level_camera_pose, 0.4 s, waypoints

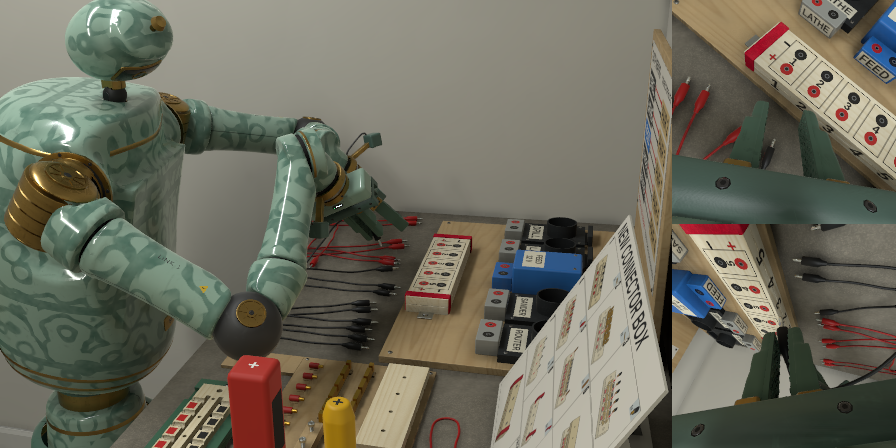R 44 494 1310, 51 74 43, -86 44 27, 10. L 95 525 1442, 69 70 18, 25 0 -97, 28. Base. Camera 625, -1 34 94, 100 3 0
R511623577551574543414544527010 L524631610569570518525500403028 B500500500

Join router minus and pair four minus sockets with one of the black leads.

R511626572544573553419507558000 L514642609567570524534500406028
